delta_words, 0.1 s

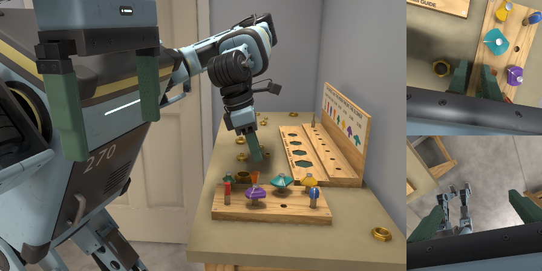R -88 94 305, 0 100 -1, -38 -1 -92, 110. L 116 294 690, 31 95 -4, -13 0 -99, 24. Base. Camera 396, -1 33 94, 100 4 0

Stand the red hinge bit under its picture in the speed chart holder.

R right 0 L left 38 up 1 near 38 tipaway 0 B500500500
